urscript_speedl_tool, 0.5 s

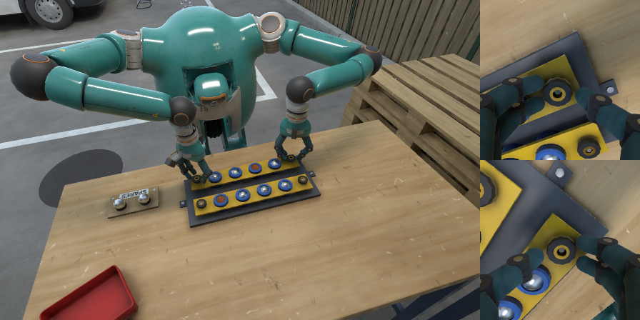R -163 581 531, -1 100 0, -82 -1 57, 31, tips 0 -24 145, 12 24 147, -12 24 147. L 138 581 608, 0 100 0, 97 0 -24, 29, tips 0 24 145, 12 -23 147, -12 -22 146. Base. Camera 1493, -4 70 71, 100 5 0

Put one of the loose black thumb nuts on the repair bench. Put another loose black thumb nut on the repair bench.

speedl(in_tool([0.005, 0.001, -0.005, 0.01, 0.00, 2.21]), a=5) # right
rq_move(192) # right
set_thumb([0.000, 0.000, 0.000]) # right
set_index([0.000, 0.000, 0.000]) # right
set_middle([0.000, 0.000, 0.000]) # right
speedl(in_tool([-0.003, -0.003, -0.003, -0.01, 0.01, 2.20]), a=5) # left
rq_move(193) # left
set_thumb([0.000, 0.000, 0.000]) # left
set_index([0.000, 0.000, 0.000]) # left
set_middle([0.000, -0.002, 0.000]) # left
set_base([0.000, 0.000, 0.000])
